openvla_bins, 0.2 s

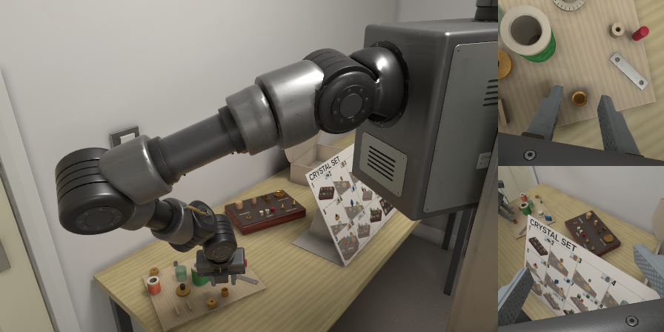R 412 -181 1099, -82 51 24, -8 -54 84, 110. L -65 289 936, 1 67 74, 100 -5 4, 39. Base. Camera 709, -3 -91 -42

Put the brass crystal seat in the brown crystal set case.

128 128 128 128 128 128 255 128 134 131 128 128 128 90 128 128 128
